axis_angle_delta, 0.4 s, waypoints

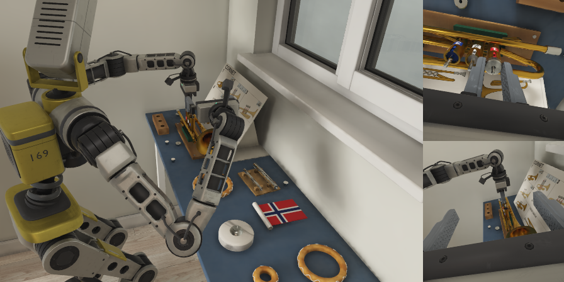R 397 -206 348, 42 91 -7, 91 -42 2, 110. L 575 140 136, 1 0 -100, 41 91 0, 24. Base. Camera -200 -924 763, 56 65 -52, 77 -64 2

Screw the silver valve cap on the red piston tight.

right position: 0.0 0.0 0.0
left position: 0.0 0.0 0.0; rotation: -0.26 0.32 0.91 1.1; gripper: 3.9
base: 0.0 0.0 0.0
